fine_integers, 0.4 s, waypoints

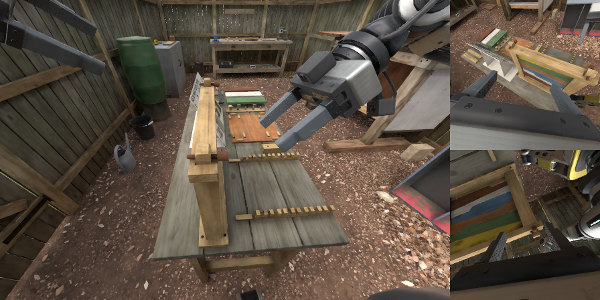R 315 -142 374, -3 71 -70, -98 13 18, 80. L 460 141 484, 43 -66 -61, -90 -28 -33, 110. Base. Head -11 41. Camera 122 -17 517, 74 -15 -66, -20 -98 0
31530,-14229,37412,-16052,19660,8542,7961,45969,14116,48396,19842,-17180,12336,11000,0,0,0,-2003,7207

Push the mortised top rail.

34952,-18655,39398,-16089,19684,8531,7962,45972,14124,48389,19851,-17183,12332,11000,9,-1,-6,-2007,7207
